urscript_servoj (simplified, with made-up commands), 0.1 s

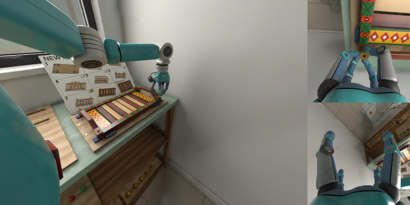R joints 93 30 -51 85 94 -113 -14, 444 -61 394, 0 0 -100, 0 100 0, 126, tips 0 -73 123, 72 0 123, 0 72 123, -72 0 123. L joints 48 42 -39 63 -121 90 158, 547 370 71, -1 1 -100, -75 66 1, 12, tips 0 23 123, 5 0 122, 0 -2 123, -19 0 122. Torso joints 535. Base. Head 42 32. Camera 143 60 331, 63 57 -53, 67 -74 0
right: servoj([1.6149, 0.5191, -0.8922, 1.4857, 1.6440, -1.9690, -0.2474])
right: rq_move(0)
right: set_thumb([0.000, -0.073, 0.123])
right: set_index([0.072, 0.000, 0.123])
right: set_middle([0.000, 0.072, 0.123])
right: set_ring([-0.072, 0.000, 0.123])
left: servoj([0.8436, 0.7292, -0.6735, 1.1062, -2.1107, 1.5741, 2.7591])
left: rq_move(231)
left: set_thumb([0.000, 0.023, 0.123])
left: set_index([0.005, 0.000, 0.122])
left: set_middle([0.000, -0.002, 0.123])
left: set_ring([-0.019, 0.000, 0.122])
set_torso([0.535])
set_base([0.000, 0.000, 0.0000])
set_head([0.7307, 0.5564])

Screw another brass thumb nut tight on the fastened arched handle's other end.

left: servoj([0.8447, 0.7267, -0.6748, 1.1001, -2.1120, 1.5709, 2.7561])
left: rq_move(255)
left: set_thumb([0.000, 0.006, 0.114])
left: set_index([-0.015, 0.000, 0.107])
left: set_middle([0.002, 0.016, 0.110])
left: set_ring([-0.001, 0.010, 0.112])
